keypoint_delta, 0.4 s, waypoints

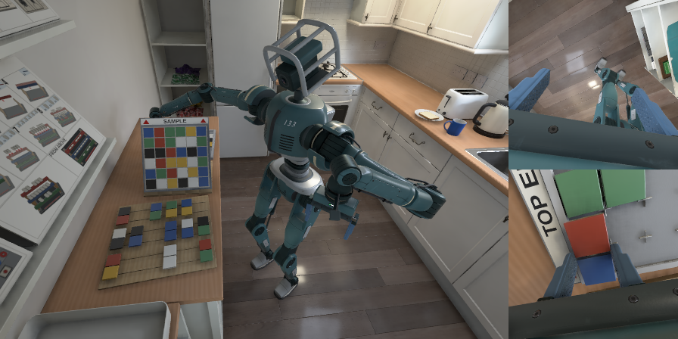R -500 824 1225, 1 100 1, 100 -1 7, 46. L 238 580 477, 0 100 0, -84 0 54, 110. Base. Camera 876, 2 62 78, 100 -4 0

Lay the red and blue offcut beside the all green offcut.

R502517498508500499492501499 L500500500 B500500500
